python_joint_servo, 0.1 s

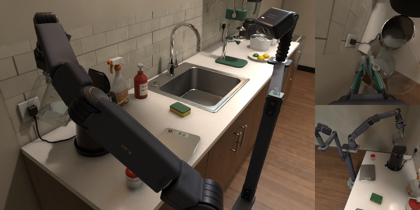R joints -24 52 -83 45 60 85 42, 709 -44 332, 42 -14 -90, -84 -44 -33, 7. Camera -22 355 684, 51 -69 -51, -80 -60 1
arm.servo_j([-0.422, 0.913, -1.440, 0.784, 1.043, 1.480, 0.727])
arm.gripper.move(0.007)

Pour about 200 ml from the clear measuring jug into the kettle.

arm.servo_j([-0.252, 0.960, -1.358, 0.534, 1.108, 1.539, 0.852])
arm.gripper.move(0.000)
